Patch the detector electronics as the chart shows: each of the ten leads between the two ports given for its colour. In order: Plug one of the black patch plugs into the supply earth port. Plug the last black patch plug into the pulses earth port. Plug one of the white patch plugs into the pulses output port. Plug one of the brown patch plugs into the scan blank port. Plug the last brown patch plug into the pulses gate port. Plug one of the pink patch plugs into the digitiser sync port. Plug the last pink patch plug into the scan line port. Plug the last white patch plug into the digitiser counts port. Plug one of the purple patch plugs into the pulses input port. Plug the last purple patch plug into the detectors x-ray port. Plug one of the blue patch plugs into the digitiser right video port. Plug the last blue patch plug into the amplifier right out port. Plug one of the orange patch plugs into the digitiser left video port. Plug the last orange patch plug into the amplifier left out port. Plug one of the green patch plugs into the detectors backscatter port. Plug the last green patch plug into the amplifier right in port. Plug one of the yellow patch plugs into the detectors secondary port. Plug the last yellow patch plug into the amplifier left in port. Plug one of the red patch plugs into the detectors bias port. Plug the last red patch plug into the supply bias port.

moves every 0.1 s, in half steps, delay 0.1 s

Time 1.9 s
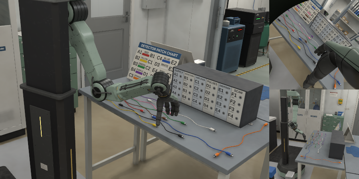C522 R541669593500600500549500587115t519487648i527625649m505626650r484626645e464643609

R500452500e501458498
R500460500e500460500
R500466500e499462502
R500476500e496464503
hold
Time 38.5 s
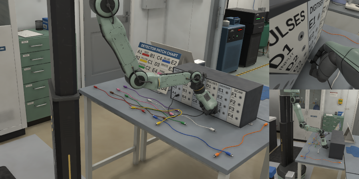C522 R613697667505588548570531436000t522541629i525568631m508553577r487551568e505634627

hold
R504490499502500506500
R503480495503500513500
R475476466503498519500t501504499m500500501r500500501
R451480445500498521500
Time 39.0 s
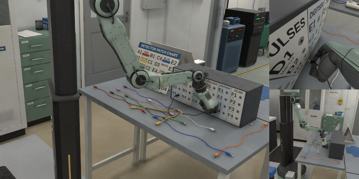C522 R613695667501587549569535436000t522541629i525568631m508553577r487551568e507633627

R471492470502502523500i500495497
R504506510503508524500t501505498i501494497m500500499r500500499
R520518525502510517500t501506497i501494496
R519526521502510509500t501507497i501493496r500501499
R508518509t501508497i501492496m500501499
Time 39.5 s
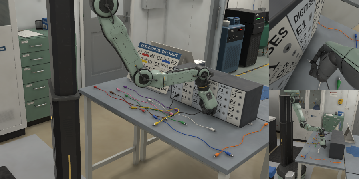C522 R608695663487585552558549434000t523541629i525567631m508553577r487551568e512630626

R501502501
Rt501507497i501493496
Rt501504498i501495497r500500499
R501502501500502500500i501496497r500499500
Rm500499501
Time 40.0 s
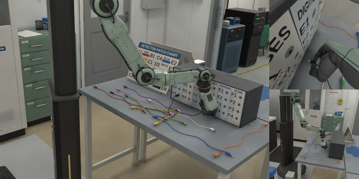C522 R609697664488584553555550433001t523541629i524567631m508554576r487552568e514629627

Rr500499501
Rr500500501
hold
hold
hold
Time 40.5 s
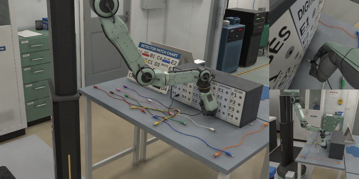C522 R610697664488584553555550433000t523541629i525568630m508553577r487551568e514629627

R502498506t501506498i501494497m500500501
R505494509499498501500t501507497i502492496
R508494509m500501499r500500499
R509494510i501492496
R509496510r500501499
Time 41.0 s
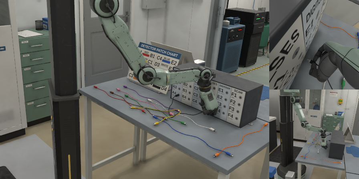C522 R611696666487584552555550433000t523541629i526567631m508554577r487551568e517627628

R509498508
R508500506
R508498506
R507500507
R505500506
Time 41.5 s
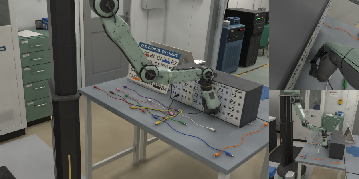C522 R613696668487584552555550433001t523541629i525567631m508554576r487552567e519626629

R505502503
Rt501508497
R505502503i502491495
R507502505t501510496i502490494
R507500505t502512495i502488493
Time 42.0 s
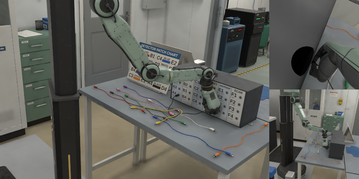C522 R614696669487584552555550433001t522541629i525567631m508554576r487552567e520625630

R507498505t503513494i503487492
R507498507t503515493i503486491
R508498509t503516492i503484489
R511496512
R511496512t504515493i500483489
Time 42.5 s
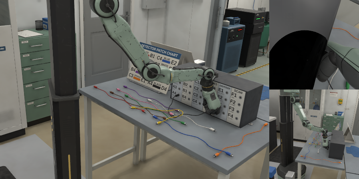C522 R615697669487584552555550433000t521542629i528568631m508554576r487552567e521624630

R511496512t506515493
R512496513
R515498514
R516498515
hold
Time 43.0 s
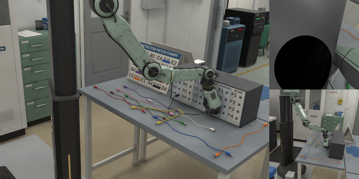C522 R616696670487584552555550433000t520542629i526568631m508554576r487552567e523623631

Rt504516492i502484490
hold
hold
R504498504t502508496i500492495
R497496500500498500500t501500500i499500500
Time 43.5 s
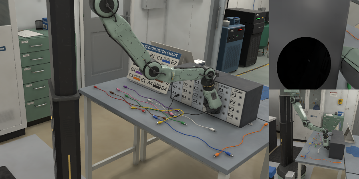C522 R616696670487584552555550433000t519543628i526568631m508554576r487552567e523622632

R490480495500494500500t501499500
R482464492499488499500t500498500i500501500
R462456494498474494500
R444452497495462491500t500497500i500501499m500500501r500499501
R428462503496452490500t501495500i499506499m500499506r500498506
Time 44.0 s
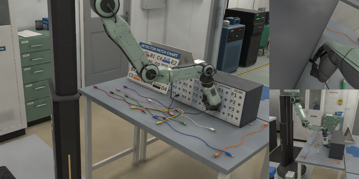C522 R612690669484585550563548439002t520541628i525570632m508554576r487552567e517627629

R413474510497442487500t502492501i498509499m500500507r500497508
R403486514498436486500m500500507r500497508
R399492515499436487500t501497501m500500507r500499506
R396498518502436487500m500499506r500500504
R395502521505436488500t501500500
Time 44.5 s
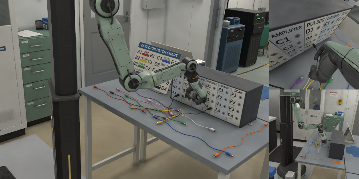C522 R585683671472590533593534485013t522533629i523579631m508553586r487548578e491639622

R395506521506438489500
R397508522508440491500r500500501
R395510524510438491500m500500501
R395512524512438492500
R397514522512438492500
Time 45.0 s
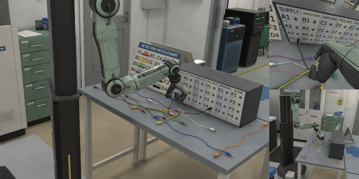C522 R558684676467592521590523537013t522533629i523579631m508553589r487549580e474643615

R398514524513438494500
R398516524514438495500
R401520524516436497500
R405522523517436498500
R409524522517436501500
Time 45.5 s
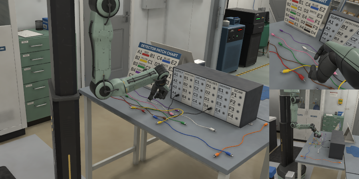C522 R530688682465593511554510583013t522533629i523579631m508553590r487549580e462643610

R425524518514444504500
R447526512511456503500
R468520507508474503500
R487510501503490503500
R497502500
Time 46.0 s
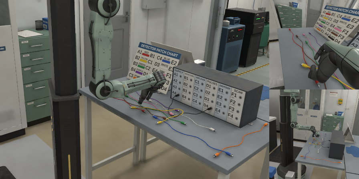C522 R512694686461592505512500599013t522533629i523579631m508553590r487549580e462643610

R500500500
Rt500501500
R493506501i500499500
R480514502t500503499i500497499m500500499r500500499
R469524501501498501500t500501500i500498500m499500500r500499500
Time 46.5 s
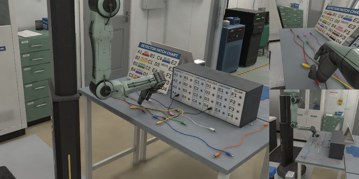C522 R512695686460591504511500599013t523534629i523579631m508553590r487549580e462643610

R460530501t500501499i500499499r500499500
R466536501t500504499i501496499m500500498r500500498
R479538500500498500500t499500500i500500501m500500501r500501500
R490532501t500501500i500498500m500500499r500501499
R499524501t500499501i500501501m500500501r500500501
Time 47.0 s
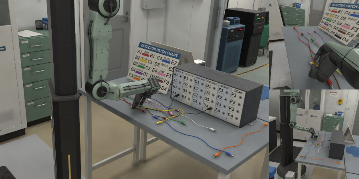C522 R503704686459591504509500600007t522537628i524575630m508553588r487548578e457643607

R500514500
Ri500501500m500500501
hold
Rt500502500i500499501
Rt500505500i500496501
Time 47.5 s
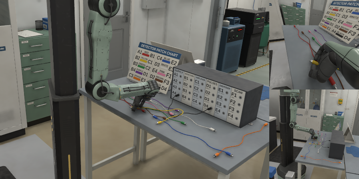C522 R503707686459591504509500600008t522536629i524575630m508553589r487548579e458643607

hold
Ri500495501
Rt500502499i500495500
Rt500502500i499500500
Rt500500499i500498499
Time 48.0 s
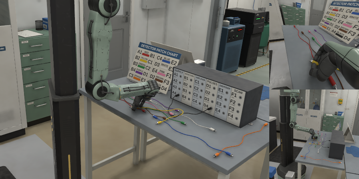C522 R503707687459591504509499600001t523541629i524571631m508553589r487548579e458643607

Rt500504498i501495498m500500497r500500498
Rt500507496i501492497m500500496r500500496
hold
Rt501507497i501493497m500500496r500500496
Rm500500496r500500497
